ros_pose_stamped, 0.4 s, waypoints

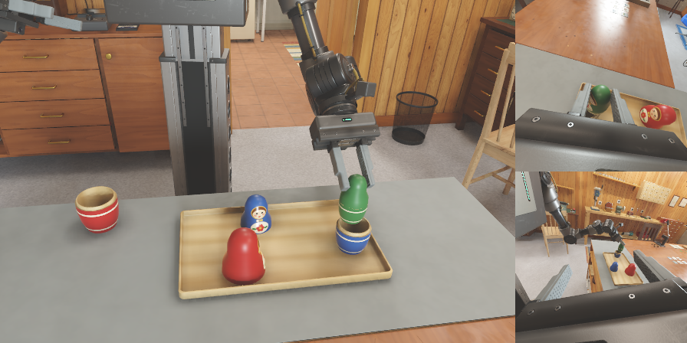R 378 -168 1109, 5 98 -17, 92 2 40, 110. L 615 396 906, 78 19 -60, 24 -97 0, 35. Camera 1201 239 1292, -84 -2 -54, -3 100 2
right_pose: {position: {x: 0.3776, y: -0.1682, z: 1.1093}, orientation: {x: -0.434, y: -0.629, z: -0.550, w: 0.337}}
right_gripper: {position: 0.1100}
left_pose: {position: {x: 0.6145, y: 0.3957, z: 0.9057}, orientation: {x: -0.888, y: -0.109, z: -0.443, w: 0.054}}
left_gripper: {position: 0.0349}

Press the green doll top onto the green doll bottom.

right_pose: {position: {x: 0.3775, y: -0.1683, z: 1.1094}, orientation: {x: -0.435, y: -0.629, z: -0.550, w: 0.336}}
left_pose: {position: {x: 0.6087, y: 0.4054, z: 0.8967}, orientation: {x: -0.888, y: -0.111, z: -0.443, w: 0.055}}
left_gripper: {position: 0.0250}
